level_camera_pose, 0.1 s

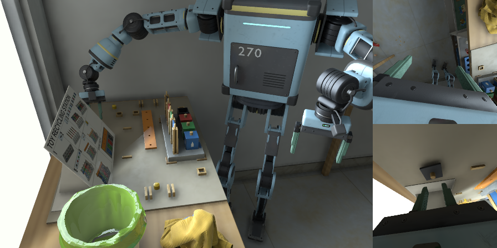R -417 695 1147, 16 82 -55, 96 0 28, 34. L 367 503 641, 0 100 0, -94 0 35, 110. Base. Camera 771, 0 54 84, 100 -1 0
R396674537516582445596500528034 L592626410500600500406500535110 B500500500

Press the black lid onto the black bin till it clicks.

R396675537517582445596500528034
